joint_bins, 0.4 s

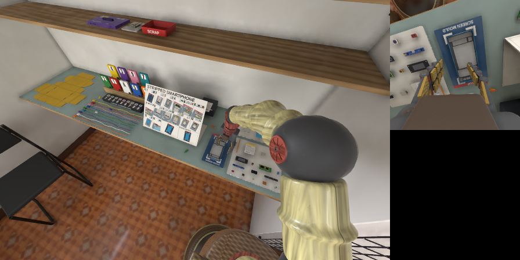R joints -33 15 29 90 1 45 -143, 514 315 866, 0 1 -100, 8 100 1, 67. Torso joints 126. Camera 41 235 1609, 52 31 -79, 52 -86 0

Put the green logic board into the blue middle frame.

158 112 133 147 128 121 192 77 128
